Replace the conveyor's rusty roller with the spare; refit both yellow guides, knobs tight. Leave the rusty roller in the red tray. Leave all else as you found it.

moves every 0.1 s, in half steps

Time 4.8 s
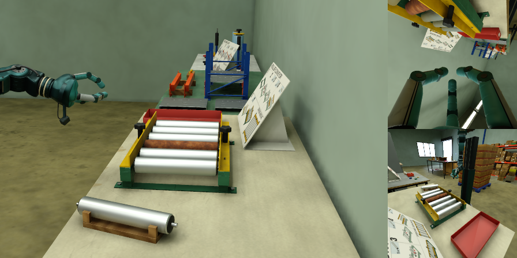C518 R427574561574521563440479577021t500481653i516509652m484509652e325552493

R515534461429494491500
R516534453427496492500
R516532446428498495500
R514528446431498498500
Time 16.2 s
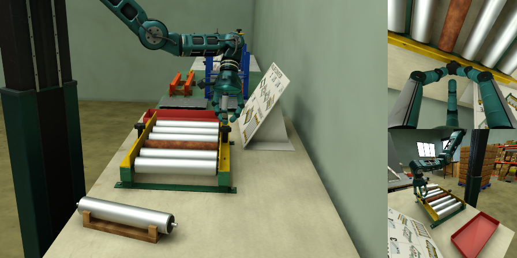C518 R528596567500600500522500597021t500481653i516509652m484509652e468529571

R498526506
R500526506500498500500
R501520503500492500500
R502514501500454500500
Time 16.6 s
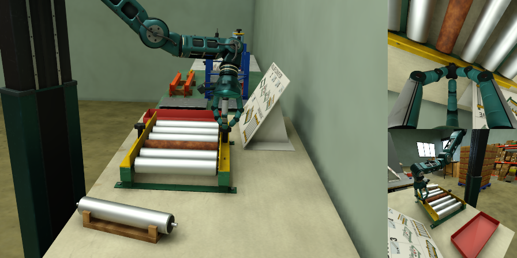C518 R528600568499600500516500599021t500480653i516509651m484509652e469528572

R500514500500414500500i501501501
R501512498501392498500
R501512498501388498500i502501502
R501514498500386500500
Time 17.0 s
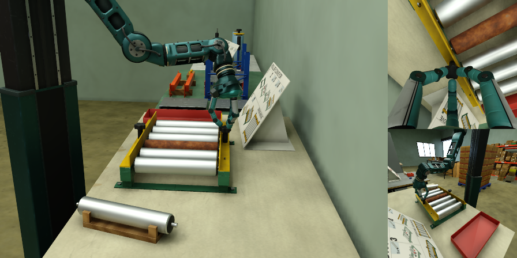C518 R528600568499600501452499588021t500481652i516509651m484509652e456539569

R501514498500388500500i502501502
R501514498501390498500
R501512498501398498500i502501503
R503502499501432498500
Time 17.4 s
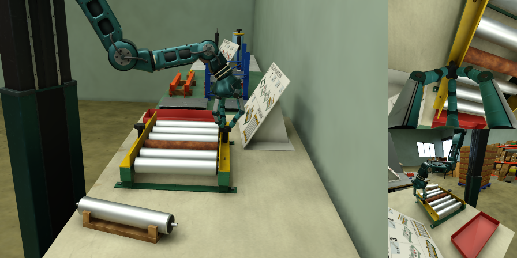C518 R528600568499600499404499527021t500481652i516509651m484509652e446544564

R503492499501476498500i503502503
R503492499501534498500
R500496500501582498500i501501500
R499498502500606500500i499499499
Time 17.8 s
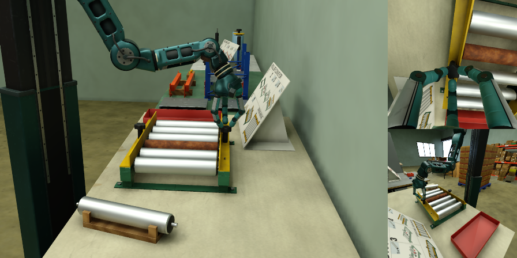C518 R528599568500600500415500552023t500481652i518511654m484509652e447544565

R499498502500610500500
R502498501498612499500i499499499
R503500499498612499500
R503498499500610500500
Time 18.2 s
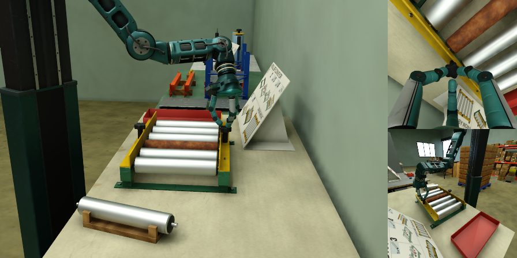C518 R528599568500600500480500598022t500481652i517510653m484509652e458537570

R500500500499606502500
R500508500499570502500
R500516500500522500500
R498516499500464500500
